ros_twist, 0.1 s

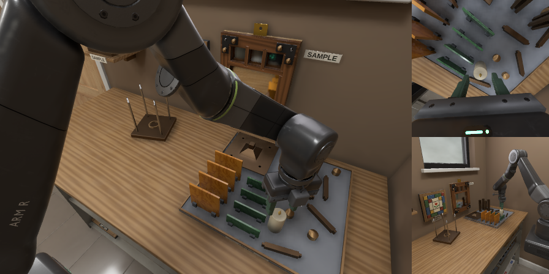R 528 -322 112, 0 0 -100, 64 -76 0, 52. Base. Camera 196 -311 596, 64 39 -66, 50 -87 -3

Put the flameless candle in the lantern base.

twist: {linear: {x: 0.005, y: 0.000, z: -0.102}, angular: {x: 0.00, y: 0.00, z: 0.00}}
gripper: {position: 0.052}
cmd_vel: {linear: {x: 0.000, y: 0.000}, angular: {z: 0.00}}
